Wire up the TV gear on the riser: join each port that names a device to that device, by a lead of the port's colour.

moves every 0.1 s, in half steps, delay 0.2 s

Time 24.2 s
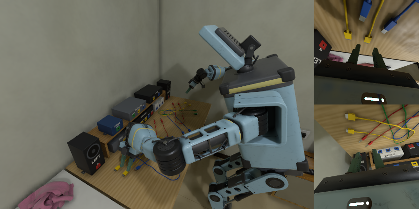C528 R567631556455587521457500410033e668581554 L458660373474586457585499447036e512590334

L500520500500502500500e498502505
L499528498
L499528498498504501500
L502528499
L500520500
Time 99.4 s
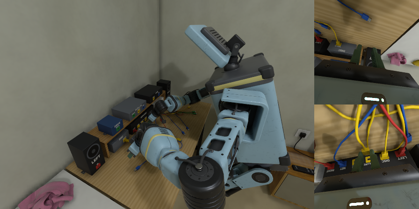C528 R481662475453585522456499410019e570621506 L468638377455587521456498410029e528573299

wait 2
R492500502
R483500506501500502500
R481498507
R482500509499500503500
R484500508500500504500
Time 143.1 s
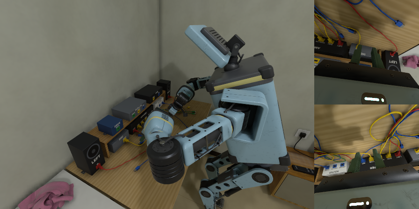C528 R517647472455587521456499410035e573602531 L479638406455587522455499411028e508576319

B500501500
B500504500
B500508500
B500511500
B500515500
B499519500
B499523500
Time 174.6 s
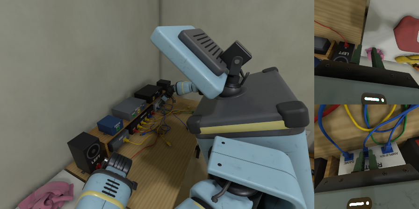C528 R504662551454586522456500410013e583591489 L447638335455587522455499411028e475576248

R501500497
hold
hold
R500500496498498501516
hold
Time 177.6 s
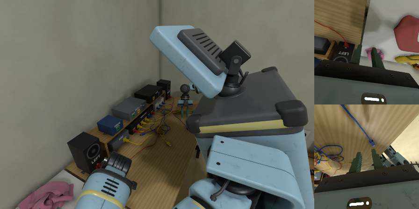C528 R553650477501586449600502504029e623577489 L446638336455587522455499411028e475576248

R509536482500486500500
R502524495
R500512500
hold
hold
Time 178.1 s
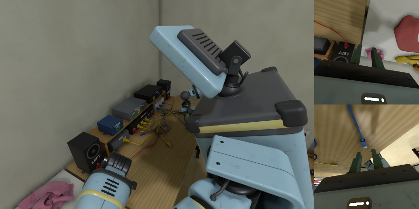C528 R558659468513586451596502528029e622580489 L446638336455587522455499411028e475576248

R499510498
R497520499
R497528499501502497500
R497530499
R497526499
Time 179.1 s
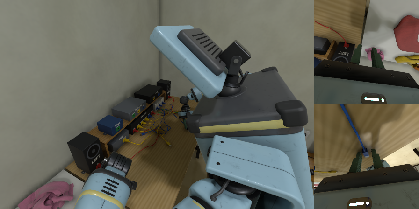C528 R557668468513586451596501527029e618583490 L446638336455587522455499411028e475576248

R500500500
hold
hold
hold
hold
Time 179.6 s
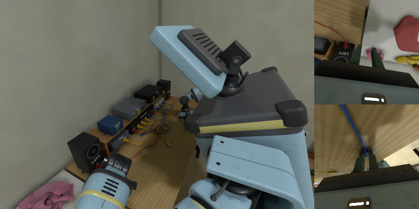C528 R557668468513586452596501527013e618583490 L446638336455587522455499411028e475576248

R500488500
R497470504500502500500
R490448516500514500500
R482432531500530500500
R473434554500550500500
R465448572498564501500
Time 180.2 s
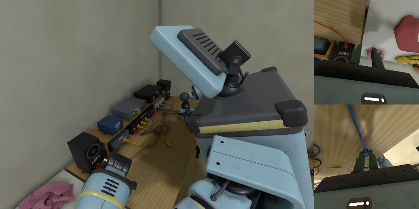C528 R556660470509587451598501520013e620581489 L446638336455587522455499411028e475576248

R460462576498570501500
R458470577500572500500
R461476574500574500500
R464478570500574500500
R465478567500572500500
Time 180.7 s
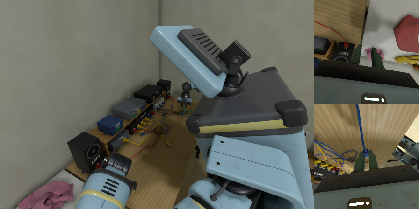C528 R546648489479586454591500459013e626576488 L446638336455587522455499411028e475576248

R465478567500572500500
R467478568502574499500
R467478568502574499500
R464478570500574500500
R461476574501574502500
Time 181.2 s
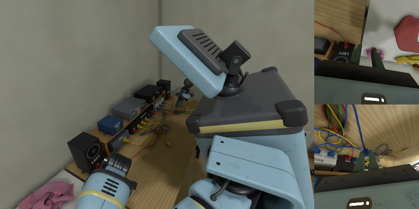C528 R536641508455586477544500410013e628574487 L446638336455587522455499411028e475576248

R458476577500574500500
R456474581500572500500e462502514
R451476581502566499500e445506515
R445474582502562499500e434506515
R447486560500538500500
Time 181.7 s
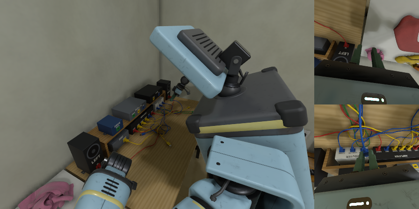C528 R526635528450586509480499402013e623576489 L446638336455587522455499411028e475576248

R455492540500516500500
R468496525500506500500
R479500513
hold
R497500499
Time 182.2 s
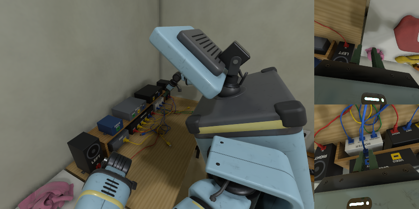C528 R513632541454586522456499410013e607577492 L446638336455587522455499411028e475576248

hold
R500500500
hold
R494500505
R487500509
R485500510
R486500512501500502500
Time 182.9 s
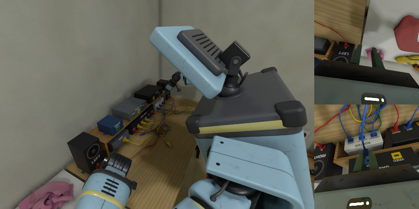C528 R512632542454586522456499410013e605578492 L446638336455587522455499411028e475576248

R488498511
R488500508
R490500507
R490500507
R489500505
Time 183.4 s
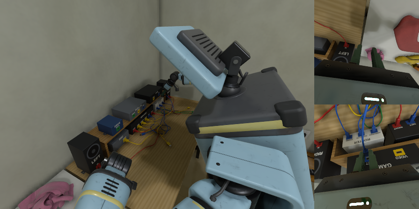C528 R508632544453586522456499410013e600579492 L446638336455587522455499411028e475576248

R491500505
R491500505503500501500
R491498505
R491500505
R489500505
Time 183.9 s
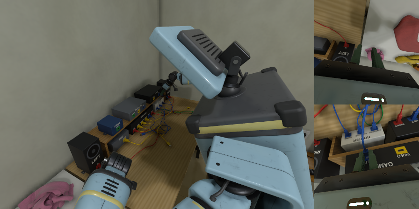C528 R506632546453585522456499410013e597579492 L446638336455587522455499411028e475576248

R489498505
R486498507
R484498508
R484498508
R483498511
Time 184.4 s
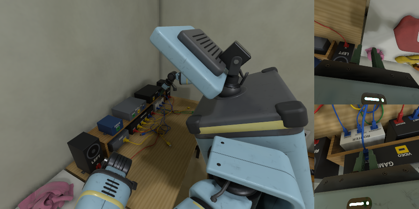C528 R504632547454586522456500410013e594580492 L446638336455587522455499411028e475576248

R479498513
hold
R480498510503502505500
hold
R484498508
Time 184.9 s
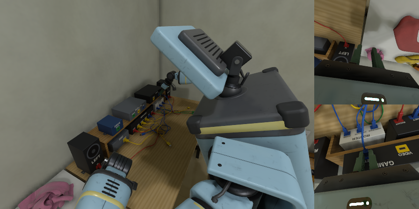C528 R503632547455587521457499410013e591580492 L447638335455587522455499411028e475576248

hold
R489498505
R495498503
R500498500
R504498498
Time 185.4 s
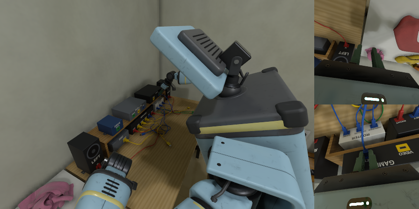C528 R503632547454586522456499410013e591580492 L446638336455587522455499411028e475576248

R504498498
hold
hold
R502498499
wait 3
R502498499500500500516
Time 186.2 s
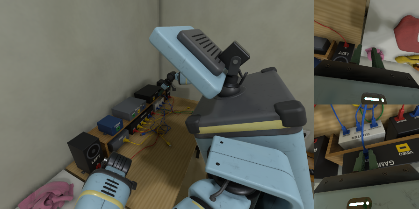C528 R503632547453585522456499410013e593580492 L446638336455587522455499411028e475576248

hold
hold
hold
R505498497
R515490495
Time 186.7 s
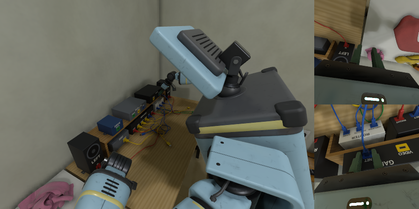C528 R503632547453585522456499410029e593580492 L446638336455587522455499411028e475576248

R529480487500502500500
R550470475500506500500
R570468469500520500500
R584482467500540500500
R588502471500558500506
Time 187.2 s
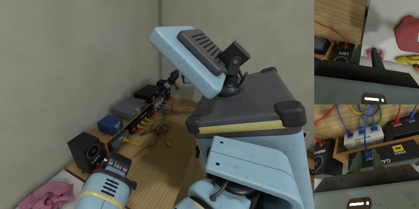C528 R512627543454585525452500412029e602578492 L446638336455587522455499411028e475576248

R586520484497568499500
R580530498497572499500
R572534509498574501500
R567538513500574500500
R566538516500574500500
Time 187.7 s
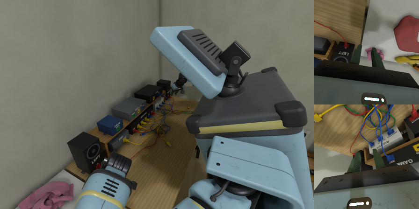C528 R534630539475586545412499452035e621575490 L446638336455587522455499411028e475576248

R564538515498574501500
R564538515498574501500
R564540517500572500500e476508505
R569542517499574498500e478506505
R569544517498572501500
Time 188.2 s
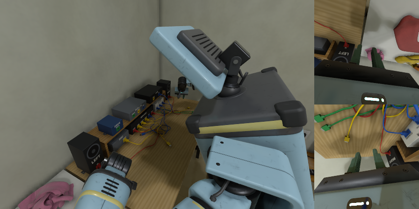C528 R552641543509587549402499520035e619577490 L446638336455587522455499411028e475576248

R572548518498568501500
R567548518500560500500
R553548516500544500500
R533542512500526500500
R513530509500512500500
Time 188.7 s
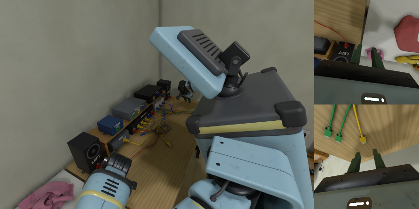C528 R571654548536587534432499573035e614581491 L446638336455587522455499411028e475576248

R503518505
R498510501
hold
hold
hold
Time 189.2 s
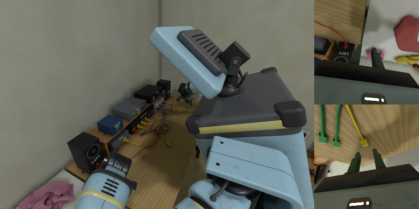C528 R573660550538587530439499579035e611584491 L446638336455587522455499411028e475576248

hold
hold
R498500501
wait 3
R498508496500498500500
R499520494
R499528494500496500500
R498530496500494500500
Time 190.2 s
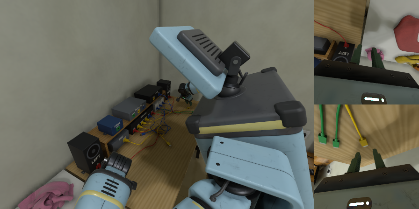C528 R573660550538587531438499578035e611584491 L446638336455587522455499411028e475576248

R498526496
R499522498
R500514500
R500508500
hold
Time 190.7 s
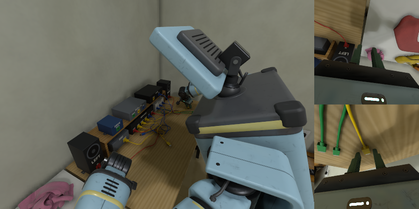C528 R573667548537587532436500577035e609586491 L446638336455587522455499411028e475576248

hold
R500500500500500500465
hold
hold
hold
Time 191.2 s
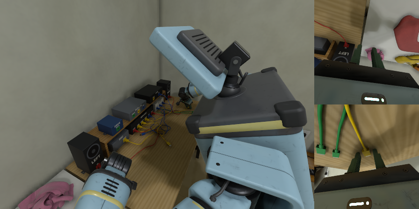C528 R573669548537587532436499577029e609587491 L446638336455587522455499411028e475576248

hold
hold
R503486496
R504470494500498500500
R494444488500488500500
R480426479500474500500
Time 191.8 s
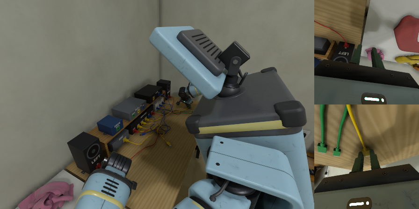C528 R573667548537587532436499576019e610586491 L446638336455587522455499411028e475576248

R457424468500456500500
R435432464500442500500
R423440463499432498500
R420446462499428498500
R423452463500426500500
